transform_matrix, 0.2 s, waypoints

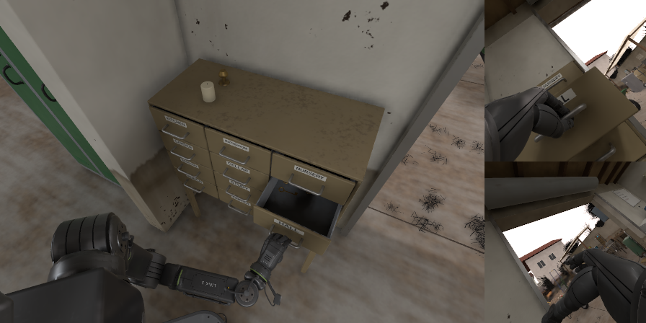R 541 -105 530, 38 92 11, 86 -39 34, 81, tips 13 -10 103, 18 89 104, 3 90 105, -11 90 102, -24 88 86. L 492 235 49, 71 47 -53, -38 -37 -85, 0, tips 14 -37 103, 19 -45 106, 6 -39 104, -10 -40 101, -24 -47 93. Camera 300 -23 840, 14 61 -78, 96 -28 -4
right matrix: -0.354 0.856 0.377 0.541 0.029 -0.393 0.919 -0.105 0.935 0.337 0.114 0.530; gripper: 0.081; thumb: 0.013 -0.010 0.103; index: 0.018 0.089 0.104; middle: 0.003 0.090 0.105; ring: -0.011 0.090 0.102; little: -0.024 0.088 0.086
left matrix: 0.592 -0.382 0.709 0.492 -0.801 -0.373 0.468 0.235 0.086 -0.845 -0.527 0.049; gripper: 0.000; thumb: 0.014 -0.037 0.103; index: 0.019 -0.045 0.106; middle: 0.006 -0.039 0.104; ring: -0.010 -0.040 0.101; little: -0.024 -0.047 0.093

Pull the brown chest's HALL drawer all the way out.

right matrix: -0.355 0.856 0.377 0.540 0.029 -0.393 0.919 -0.105 0.934 0.337 0.115 0.530
left matrix: 0.595 -0.377 0.710 0.447 -0.799 -0.374 0.471 0.188 0.088 -0.848 -0.523 0.049; thumb: 0.017 -0.065 0.086; index: 0.015 -0.024 0.095; middle: 0.005 -0.033 0.101; ring: -0.010 -0.038 0.101; little: -0.023 -0.043 0.091
